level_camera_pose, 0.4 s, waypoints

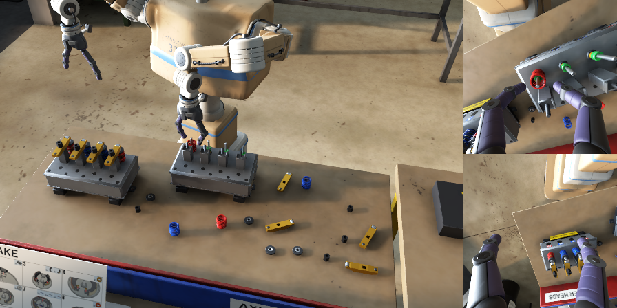R -507 844 1320, 0 100 0, 88 0 -48, 126, tips 0 -74 146, 0 74 147. L -127 990 1136, 0 100 0, 85 0 -53, 46, tips 0 31 146, 0 -31 146. Base. Camera 1142, 0 68 73, 100 -1 0
R373711580500600500588500452126t500500500i500500500 L468747534500600500585500447046t500500500i500500500 B500500500

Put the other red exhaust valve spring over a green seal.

L475736519500600500582500443046
